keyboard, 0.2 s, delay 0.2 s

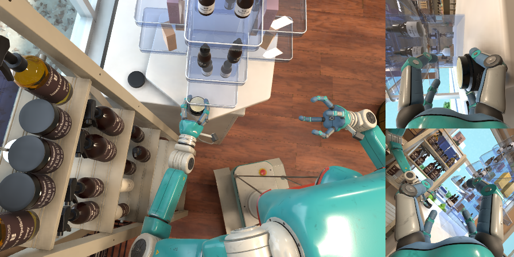R 375 767 210, -92 -40 -2, 2 -10 99, 84, tips 0 -49 123, 48 0 123, 0 48 123, -48 0 123. L 16 867 284, 25 5 97, 67 71 -21, 79, tips 0 54 123, 38 0 123, 0 -38 123, -51 0 123. Camera 1784, 0 98 22, 100 0 0

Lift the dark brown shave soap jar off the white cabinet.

L> d3 s1 q1 thumb 0 1 0 index 1 0 0 middle 0 -1 0
